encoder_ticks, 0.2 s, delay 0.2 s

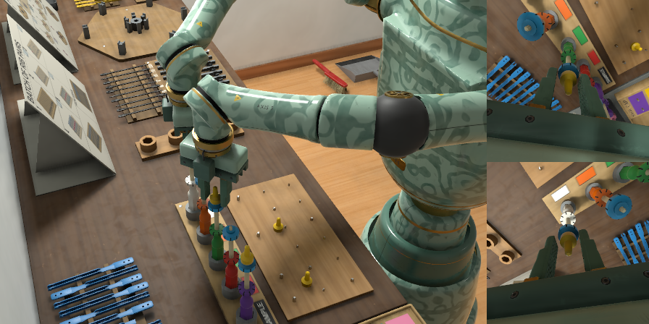R joints 117 15 -121 69 -89 87 -141, 590 -119 971, 0 0 -100, 32 95 0, 31. L joints 110 4 -110 58 138 -95 120, 591 31 970, 0 0 -100, -66 75 0, 31. Torso joints 292. Base. Camera 829 732 1706, -29 -69 -66, -92 39 0
3378,2221,672,2835,1035,3039,440,31,3299,2088,794,2705,3622,965,3417,31,292,0,0,2048

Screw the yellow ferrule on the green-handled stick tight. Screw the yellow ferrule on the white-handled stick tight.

3386,2215,658,2834,1052,3031,582,15,3286,2094,824,2708,3602,945,3290,15,292,0,0,2048
